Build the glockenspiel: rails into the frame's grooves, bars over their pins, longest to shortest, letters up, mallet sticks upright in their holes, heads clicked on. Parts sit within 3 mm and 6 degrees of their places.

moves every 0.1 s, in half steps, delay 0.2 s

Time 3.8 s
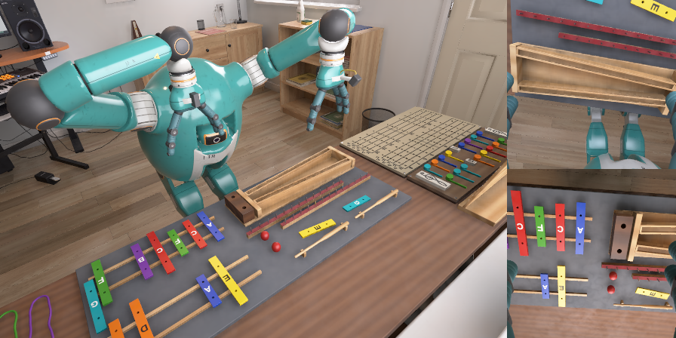C534 R456591422500600499576500565126t500425646i512574647m488574647e391548387 L546593445500600500425500434126t500575645i512426647m488426647e563547516

B503506498
B503505498
B502505498
B502504498
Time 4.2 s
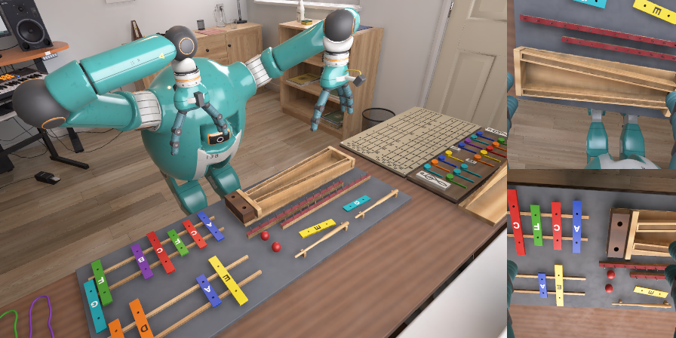C534 R458591422500600499576500565126t500425646i512574647m488574647e393548388 L549593444500600500425500434126t500575645i512426647m488426647e566547516

B502503499
hold
B500501499
hold
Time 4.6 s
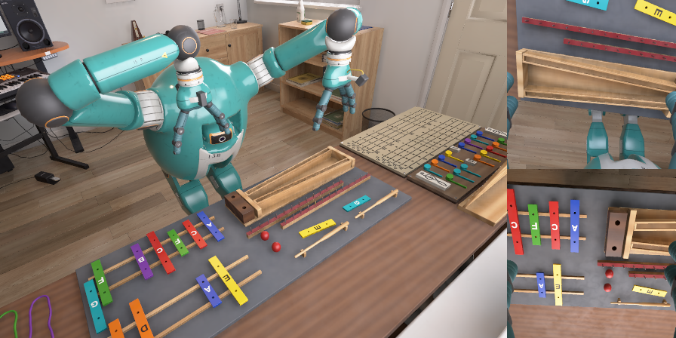C534 R460591423500600499577500564126t500425646i512574647m488574647e395548389 L550593444500600500424500435126t500575645i512426647m488426647e568547515

hold
B501502500
B502503499
B502503498
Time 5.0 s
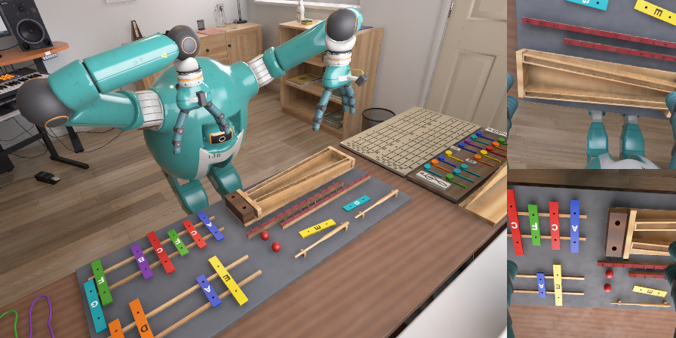C534 R459591423500600499577500564126t500425646i512574647m488574647e394548389 L550593444500600500424500435126t500575645i512426647m488426647e568547515

B502504498
B502504498
B503504498
B503504498
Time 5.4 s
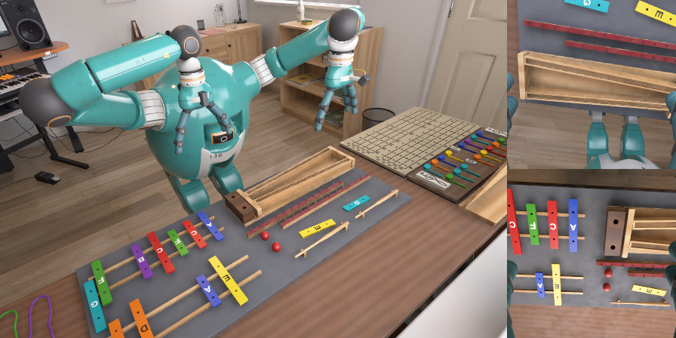C534 R461591423500600499577500564126t500425646i512574647m488574647e396548389 L551593444500600500424500435126t500575645i512426647m488426647e570547515

B502504499
B502504499
B502503499
B501503499
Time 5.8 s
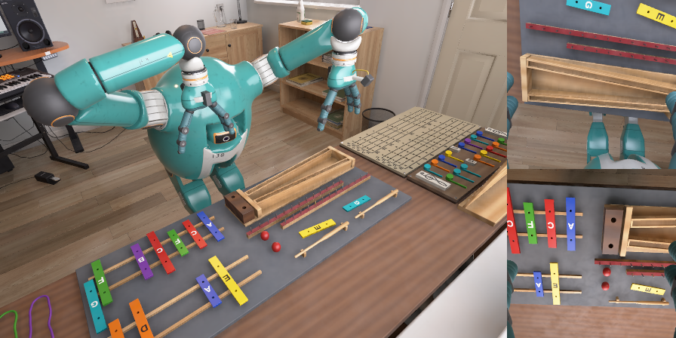C534 R462591423500600499577500563126t500425646i512574647m488574647e397548390 L553593444500600500423500436126t500575645i512426647m488426647e572547515

hold
hold
hold
hold
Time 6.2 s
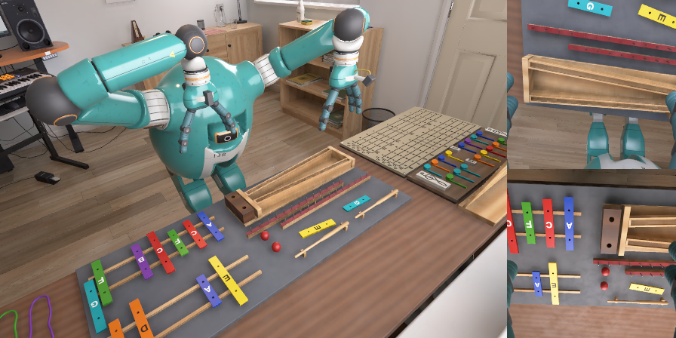C534 R463591424500600499577500563126t500425646i512574647m488574647e398548390 L554593444500600500423500436126t500575645i512426647m488426647e573547515

hold
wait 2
R502500499
R505502497501502497500
R512506497502502495500
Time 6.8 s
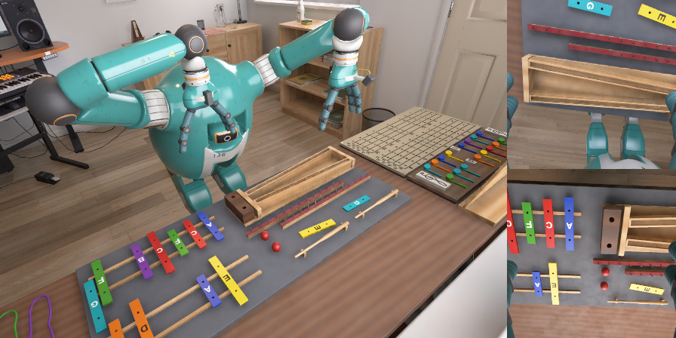C534 R463591424500600499577500563126t500425646i512574647m488574647e398548390 L554593444500600500423500436126t500575645i512426647m488426647e573547515

R520508495502502490500
R527510492503504488500
R534512488504506485500
R540514486502508481500
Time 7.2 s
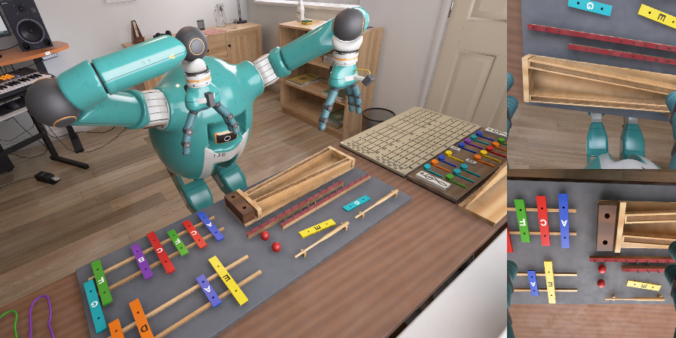C534 R466592423504600500578497562126t500425646i512574647m488574647e398549390 L554593444500600500423500436126t500575645i512426647m488426647e573547515

R546514480503508479500
R551514476503508474500
R555516472502508472500e488512497
R559514470502508471500e488512497
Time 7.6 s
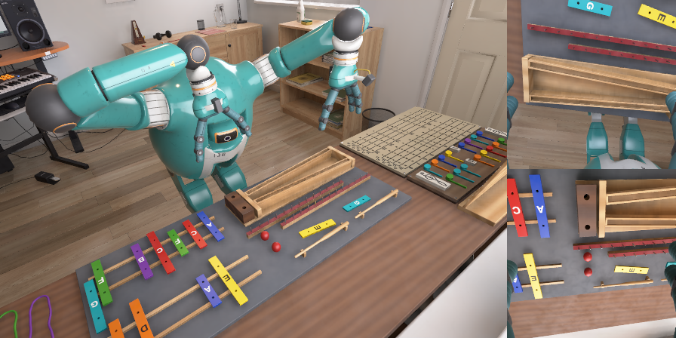C534 R475595420517598502580485558126t500425646i512574647m488574647e397552389 L554593444500600500423500436126t500575645i512426647m488426647e573547515

R561512465500508467500e486514498
R563512459499506465500
R563510455498506463500
R561508451496506460500
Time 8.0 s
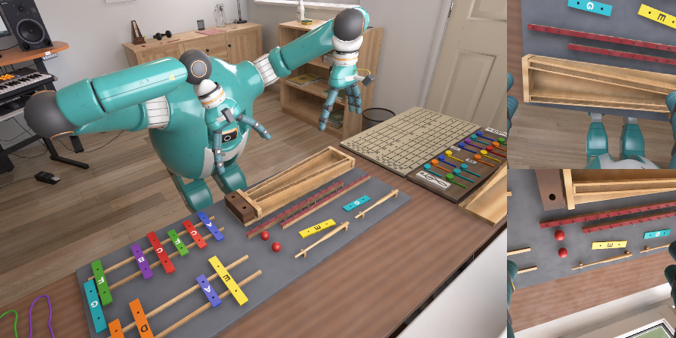C534 R488598413538592502578467553126t500425646i512574647m488574647e395555388 L554593444500600500423500436126t500575645i512426647m488426647e573547515

R558504449496504458500
R553502448494502459500
R547500449491500458500e478518501
R541498450488498457500
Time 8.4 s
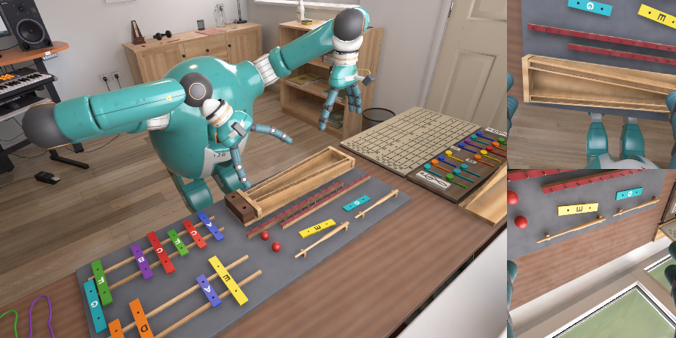C534 R500600404560580499569449551126t500425646i512574647m488574647e392560387 L554593444500600500423500436126t500575645i512426647m488426647e573547515

R532496456487494458500
R522500463486490460500
R512500470484488461500
R504500480482484462500
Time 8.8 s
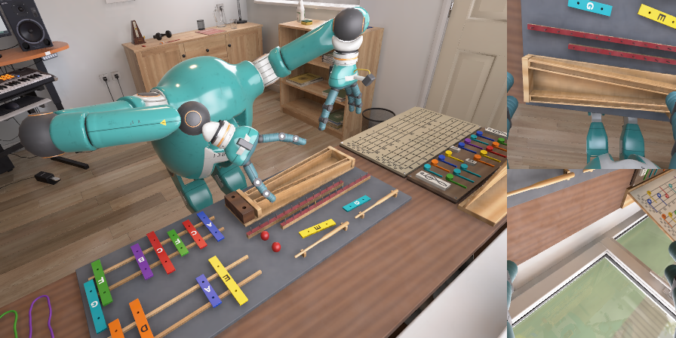C534 R511599392583555495548433557126t500425646i512574647m488574647e388565387 L554593444500600500423500436126t500575645i512426647m488426647e573547515

R497498495480478463500e478514506
R492492511476472463500
R489478529467464463500e486510504
R490468549459458464500e494508501
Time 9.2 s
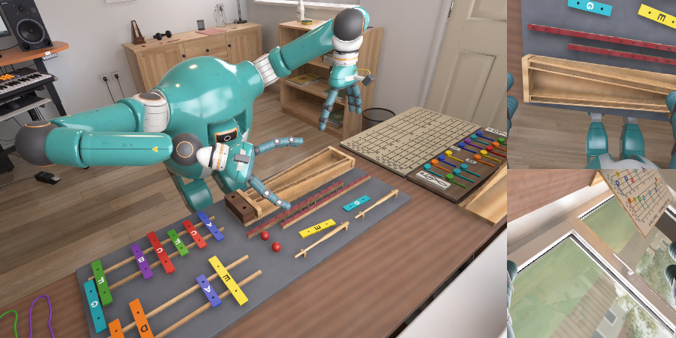C534 R513599388595530501520432571126t500425646i512574647m488574647e383569388 L554593444500600500423500436126t500575645i512426647m488426647e573547515

R490462564452454468500e504504498
R490460573448452469500e507498497
R485472576446450475500e514494496
R480486574444450480500e515492495
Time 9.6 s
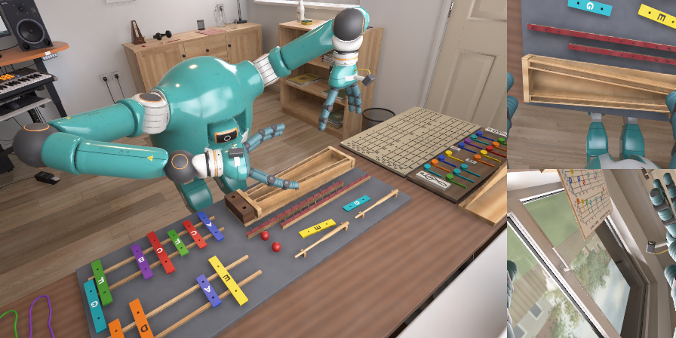C534 R511592398596508525481456588126t500425646i512574647m488574647e381571388 L554593444500600500423500436126t500575645i512426647m488426647e573547515

R472504568444450484500e517496494
R464520559446450488500e515496495
R460534546446452494500e514494496
R456546534445454500500e514494496
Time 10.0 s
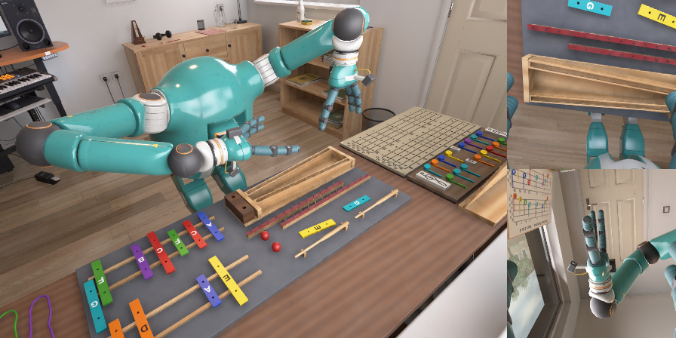C534 R506589415582511556444498583126t500425646i512574647m488574647e384570387 L554593444500600500423500436126t500575645i512426647m488426647e573547515

R456554519444456504500
R454558502445460506500
R456560487447464510500
R457558474449466513500
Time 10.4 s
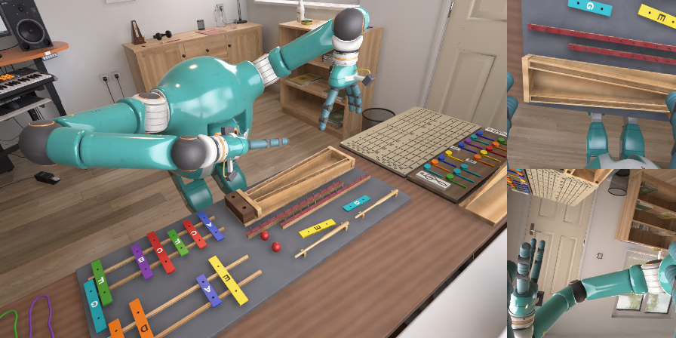C534 R496599423560537571420528553126t500425646i512574647m488574647e387568386 L554593444500600500423500436126t500575645i512426647m488426647e573547515

R460554462450470515500
R462550452450476517500e512498497
R465542444453480518500e512498497
R467534440455482517500e512498497
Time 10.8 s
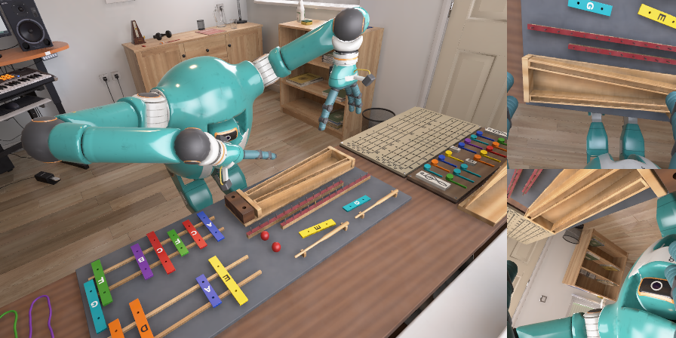C534 R486612418538568563408534518126t500425646i512574647m488574647e389566386 L554593444500600500423500436126t500575645i512426647m488426647e573547515

R469526439457484516500
R471522438461488516500
R475512439464492517500
R477506442466494516500
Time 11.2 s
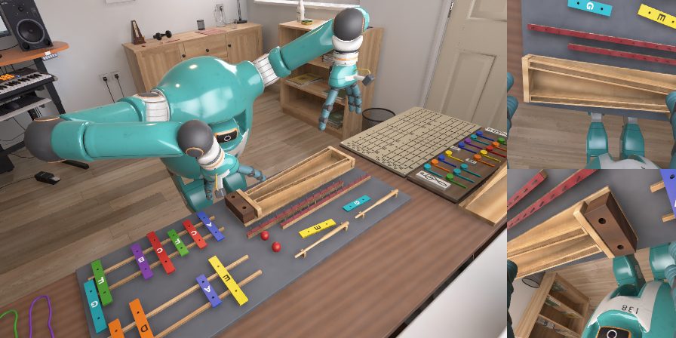C534 R478620404520589541403524495126t500425646i512574647m488574647e391566385 L554593444500600500423500436126t500575645i512426647m488426647e573547515

R480502448468496513500
R481500451474496510500
R485498458478498510500
R488496466480500509500
